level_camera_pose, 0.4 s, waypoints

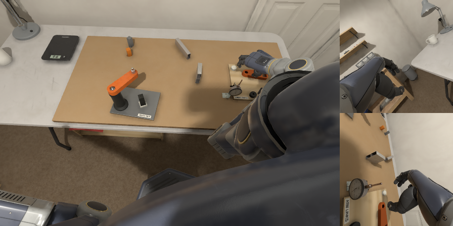R 342 543 490, 19 87 46, -72 -19 67, 54, tips 15 12 124, 23 81 125, 6 81 126, -10 40 66, -22 39 60. L -632 477 105, -45 86 24, 76 51 -40, 40, tips 15 -19 125, 24 -74 125, 6 -74 126, -10 -40 66, -21 -39 59. Base. Head -27 63. Camera 708, 0 89 45, 100 0 0
R585636373519587546428481567054t500500500i500500500m500500500r500500500l500500500 L342619276455586524576551460040t500500500i500500500m500500500r500500500l500500500 B500500500 E500500

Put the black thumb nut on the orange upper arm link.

R605656365505600508434497575054l500500499 L342619276455586524576551460041t500499500l500500499
